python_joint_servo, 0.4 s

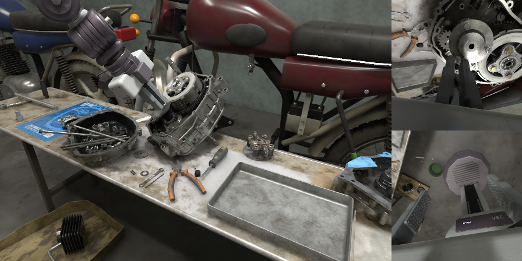R joints 138 4 -85 115 -72 46 -149, 306 43 493, 0 0 -100, 0 -100 0, 104. L joints 56 102 -98 103 -11 -8 43, 377 612 156, 59 10 -80, 54 69 48, 9. Torso joints 529. Camera 287 14 406, 25 85 -47, 96 -29 0
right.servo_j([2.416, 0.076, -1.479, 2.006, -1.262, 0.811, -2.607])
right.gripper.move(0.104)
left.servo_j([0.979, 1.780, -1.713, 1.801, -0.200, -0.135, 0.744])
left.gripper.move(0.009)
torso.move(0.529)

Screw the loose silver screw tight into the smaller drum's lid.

right.servo_j([2.419, 0.074, -1.480, 2.001, -1.264, 0.815, -2.611])
left.servo_j([0.886, 1.783, -1.679, 1.809, -0.135, -0.136, -0.208])
left.gripper.move(0.006)
torso.move(0.527)
